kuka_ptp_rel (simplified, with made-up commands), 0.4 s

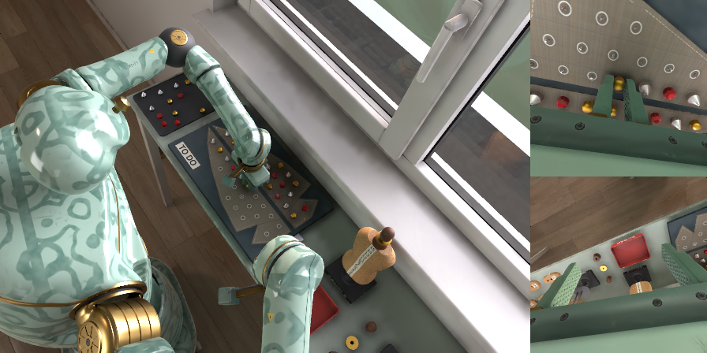R joints 147 71 -103 130 -106 130 -166, 341 -298 1094, 0 0 -100, 0 100 0, 110. L joints 102 21 -111 99 110 -82 112, 474 74 816, 1 1 -100, -18 98 1, 15. Torso joints 257. Base. Camera 202 -416 1847, 27 42 -87, 90 -44 7

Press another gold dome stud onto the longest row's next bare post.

R: PTP_REL {A1 -0.07, A2 -0.10, A3 -0.08, A4 -0.23, A5 -0.07, A6 -0.03, A7 -0.14}
L: PTP_REL {A1 -1.06, A2 -0.44, A3 -0.19, A4 -1.00, A5 -0.92, A6 0.58, A7 -0.43}
L: GRIP(0.4)
SET_base({forward -0.2, left 0.1, turn_left 0.05})
